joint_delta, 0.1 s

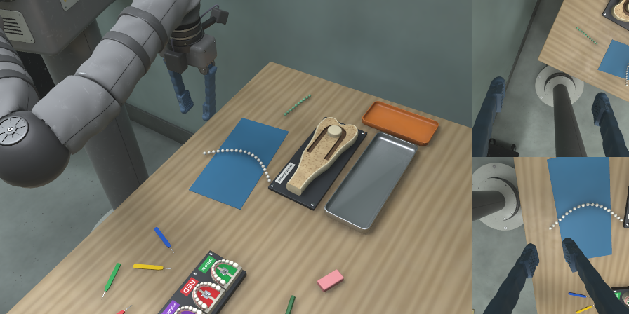R joints 72 42 -71 127 -144 129 -44, 395 -144 134, -1 0 -100, 98 -18 -1, 36. L joints 148 30 -139 110 158 -82 73, 458 180 316, 0 0 -100, 0 -100 0, 124. Camera 732 -738 697, -28 63 -73, 94 33 -8

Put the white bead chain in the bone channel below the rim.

R445500501494453484782488
